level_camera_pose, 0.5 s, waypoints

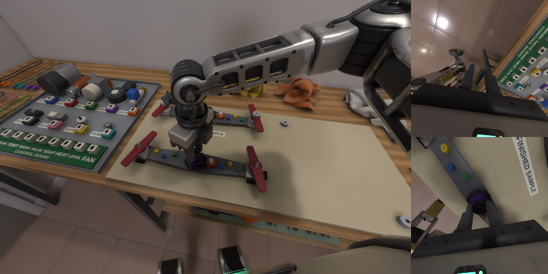R -29 356 251, 0 100 0, 52 0 85, 29. L -467 255 107, 0 100 0, -7 0 100, 24. Base. Head -10 49. Camera 1269, 0 76 65, 100 0 0
R493589313500600500552500585029 L383564277500600500493500600024 B500500500 E500500

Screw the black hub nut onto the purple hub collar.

R493591313500600500552500585000
